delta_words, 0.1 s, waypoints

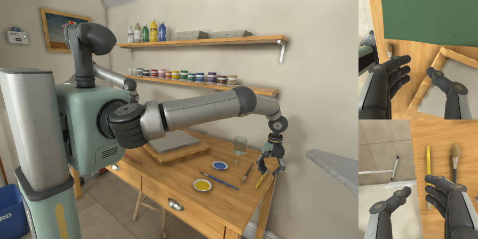R 436 478 756, 1 100 -1, -76 1 65, 27, tips 0 -23 144, 23 21 147, 0 21 147, -23 21 147. L -271 447 1084, -1 100 0, 63 1 78, 31, tips 0 25 145, 23 -23 147, 0 -23 147, -23 -23 147. Base. Camera 551, 1 30 95, 100 -3 0

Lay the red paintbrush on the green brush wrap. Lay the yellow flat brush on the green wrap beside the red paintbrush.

R left 1 down 1 tipaway 1 cw 1 open 1t500500500i500500500m500500500r500500500 L right 0 tipaway 0 open 1t500501500i500500500m500500500r500500500 B514521505
